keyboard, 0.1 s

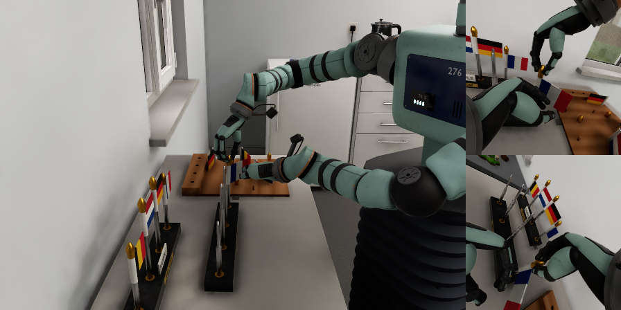R -17 423 998, 1 100 1, -82 1 -57, 9, tips 12 27 104, 20 48 105, 6 49 105. L 49 473 1007, -15 53 84, 98 0 18, 13, tips 13 -26 105, 18 -52 105, 4 -52 105. Base. Camera 589, 0 38 92, 100 1 0

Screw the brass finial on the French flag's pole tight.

R> a1 f1 w1 e12 x9
